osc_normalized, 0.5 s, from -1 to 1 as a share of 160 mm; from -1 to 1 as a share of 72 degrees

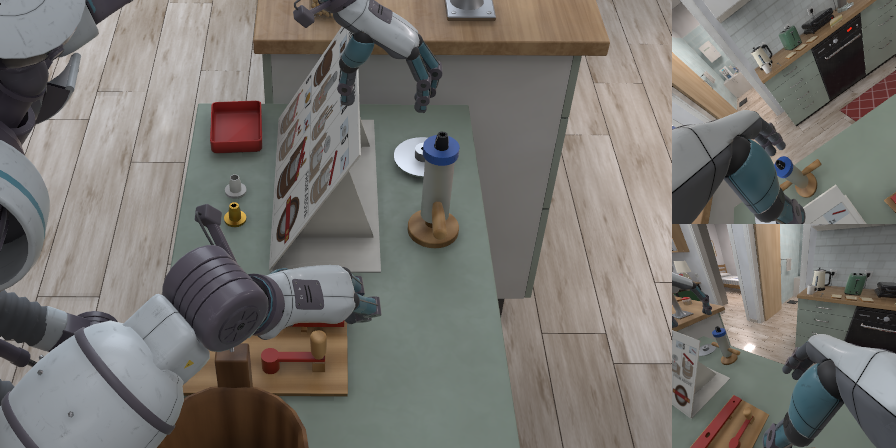R 556 -358 1074, -8 50 -86, 99 10 -3, 92, tips 22 2 153, 30 115 155, 6 114 154. L 694 45 1093, -1 0 -100, -99 14 1, 91, tips 22 -3 153, 30 -114 155, 6 -114 154. Base. Camera 535 -1176 2013, 5 72 -70, 100 -7 0

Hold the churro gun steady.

[0.444, 0.663, -0.246, 0.111, 0.007, 0.024, -0.40, 0.000, 0.050, 0.001, 0.000, -0.052, -0.003, 0.000, -0.050, 0.001, 0.257, 0.091, -0.110, -0.007, -0.006, -0.170, -0.43, 0.000, -0.021, -0.006, 0.000, 0.029, -0.001, 0.000, 0.034, 0.000, 0.000, 0.000, 0.000]
